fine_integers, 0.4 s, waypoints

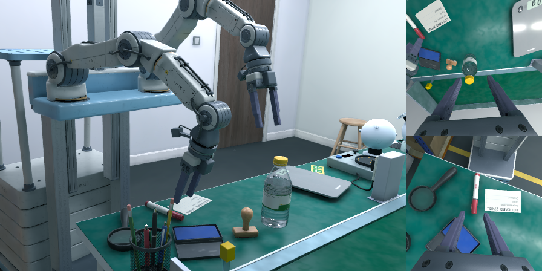R 776 -141 78, -34 -3 -94, -8 100 0, 44. L 879 79 265, 34 -7 -94, 21 98 0, 61. Camera 1401 -794 486, -63 73 -26, 75 66 5
77587,-14101,7803,1073,-27933,181,4400,87926,7882,26539,2943,27772,-500,6140

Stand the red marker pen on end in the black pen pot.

77058,-14025,1541,1079,-27913,197,4400,87925,7993,26540,2944,27776,-501,6140
